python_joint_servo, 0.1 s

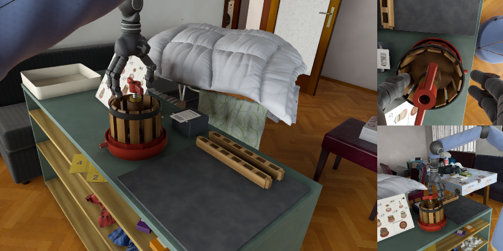R joints 118 4 -104 100 -73 25 3, 660 177 260, 0 0 -100, -100 -6 0, 104, tips 0 -64 177, 15 62 179, -15 63 179. Torso joints 603. Base. Camera 229 -636 600, 57 68 -47, 78 -62 6
arm.servo_j([2.063, 0.077, -1.817, 1.750, -1.278, 0.438, 0.048])
arm.gripper.move(0.104)
arm.move_thumb(0.000, -0.064, 0.177)
arm.move_index(0.015, 0.062, 0.179)
arm.move_middle(-0.015, 0.063, 0.179)
torso.move(0.603)
base.move(0.000, 0.000, 0.000)

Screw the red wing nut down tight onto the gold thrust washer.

arm.servo_j([2.075, 0.113, -1.804, 1.843, -1.271, 0.435, -0.008])
arm.gripper.move(0.106)
arm.move_thumb(0.000, -0.065, 0.177)
arm.move_index(0.015, 0.063, 0.178)
arm.move_middle(-0.015, 0.064, 0.179)
